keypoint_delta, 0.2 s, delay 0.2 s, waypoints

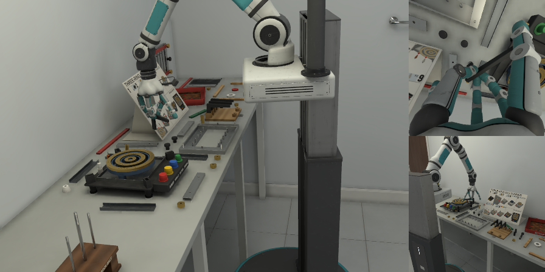R -240 565 1666, 5 100 -4, -77 1 -64, 4, tips 0 -10 147, 93 -31 144, 6 8 147, -6 9 146, -89 -29 145. Base. Camera 735, -3 37 93, 100 8 0

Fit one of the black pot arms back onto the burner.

R411500433496500489500500499t499518488i500500500m488481485r509488491l499500499 B500501500
